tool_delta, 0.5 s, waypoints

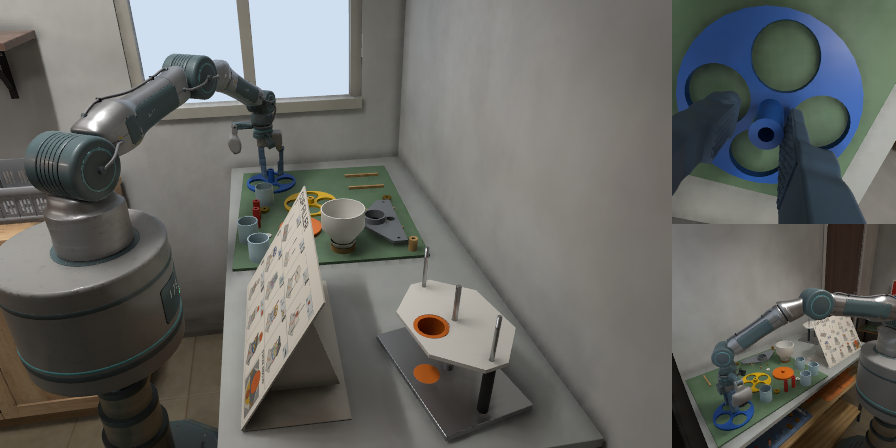R -246 684 1584, 0 100 -1, -99 0 -14, 36. Base. Camera 733, -1 49 87, 100 1 0

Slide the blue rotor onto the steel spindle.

R501499504501499500464 B500500500
